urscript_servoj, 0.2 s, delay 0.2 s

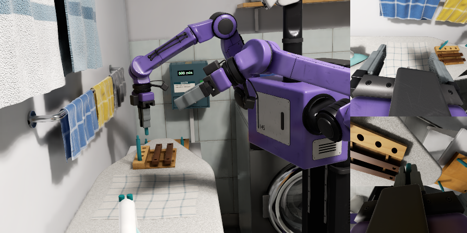R joints 164 -2 -12 103 27 -72 -5, 483 -308 242, 1 1 -100, 19 -98 -1, 13. L joints 162 73 51 124 -60 -53 32, 500 191 420, 72 -51 -47, -58 -82 0, 94. Torso joints 639. Base. Camera 852 1120 612, -32 -92 -23, -94 34 -7
servoj([2.8542, -0.0366, -0.2019, 1.7936, 0.4627, -1.2569, -0.0804]) # right
rq_move(220) # right
servoj([2.8266, 1.2772, 0.8957, 2.1587, -1.0461, -0.9306, 0.5605]) # left
rq_move(0) # left
set_torso([0.639])
set_base([0.000, 0.000, 0.0000])

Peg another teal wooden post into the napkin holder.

servoj([2.9019, 0.0608, -0.4034, 1.8533, 0.3824, -1.2253, -0.1428]) # right
rq_move(255) # right
servoj([2.8268, 1.2786, 0.8954, 2.1584, -1.0461, -0.9317, 0.5600]) # left
set_base([0.000, 0.000, 0.0001])
